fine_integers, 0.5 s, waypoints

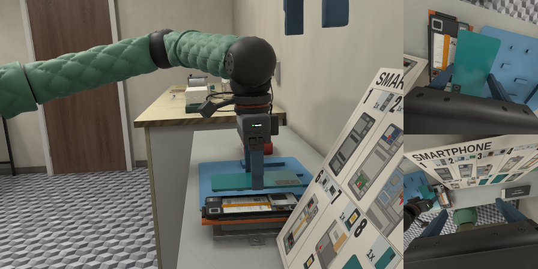R 772 -299 1176, 0 0 -100, 0 -100 0, 110. L 752 -39 922, 0 1 -100, 4 100 1, 79. Camera 643 -675 1147, 3 98 -22, 100 -4 -6
77181,-29886,117620,31412,-6,-33,11000,75248,-3932,92248,-574,-31389,-101,7883

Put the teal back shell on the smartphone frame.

77182,-29857,117634,31411,-6,-21,11000,73738,-9813,91254,-666,-31348,18,7608
